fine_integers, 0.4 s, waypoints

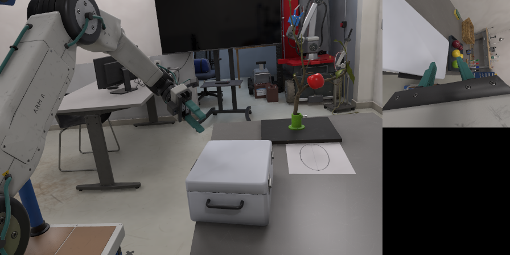R 525 521 249, 63 -59 -50, 20 -50 84, 50. Camera 644 -366 537, -16 93 -32, 99 13 -12
52451,52144,24862,20624,6270,6253,4998

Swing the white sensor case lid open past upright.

43417,55148,16161,16024,7694,7747,4998
